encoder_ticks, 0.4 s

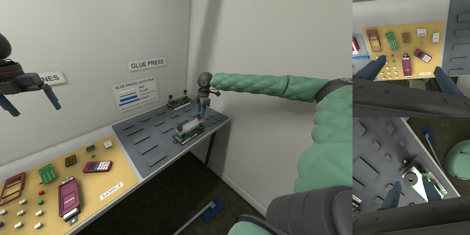R joints 105 71 -105 116 94 -87 145, 668 -422 134, 0 0 -100, -98 18 0, 48. L joints 109 59 -89 113 106 -101 56, 677 298 322, 0 0 -100, 0 -100 0, 110. Torso joints 579. Base. Camera 143 -34 551, 75 -31 -59, -38 -92 0
3242,2856,853,3368,3113,1060,3695,48,3288,2715,1030,3337,3249,897,2688,110,579,0,0,2048

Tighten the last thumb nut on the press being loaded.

3302,2920,864,3420,3148,998,3687,70,3289,2715,1030,3337,3250,897,2688,110,578,0,0,2048
